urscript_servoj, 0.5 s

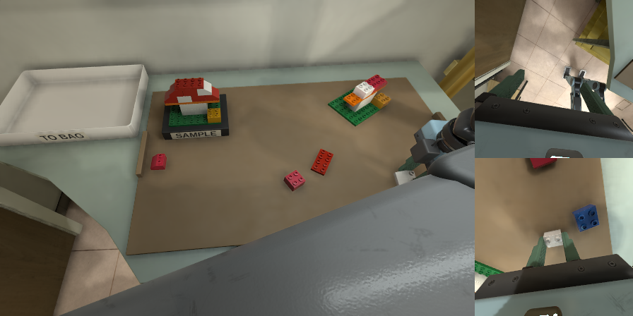R joints 132 109 -114 139 -102 84 -33, 273 -443 26, 1 0 -100, -90 44 -1, 31. L joints 28 99 8 137 101 -87 47, 332 374 137, 0 0 -100, 0 -100 0, 110. Torso joints 367. Base. Head -20 58. Camera 193 -23 454, 50 -18 -85, -34 -94 0
servoj([2.2962, 1.8996, -1.9831, 2.4196, -1.7856, 1.4670, -0.5700]) # right
rq_move(183) # right
servoj([0.4837, 1.7304, 0.1397, 2.3873, 1.7555, -1.5247, 0.8276]) # left
rq_move(0) # left
set_torso([0.367])
set_base([0.000, 0.000, 0.0000])
set_head([-0.3490, 1.0134])

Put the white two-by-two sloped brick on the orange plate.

servoj([2.3138, 1.9022, -1.9184, 2.4264, -1.7285, 1.5263, -0.4416]) # right
rq_move(255) # right
servoj([0.4829, 1.7309, 0.1402, 2.3870, 1.7557, -1.5242, 0.8274]) # left
set_base([0.000, 0.000, 0.0001])
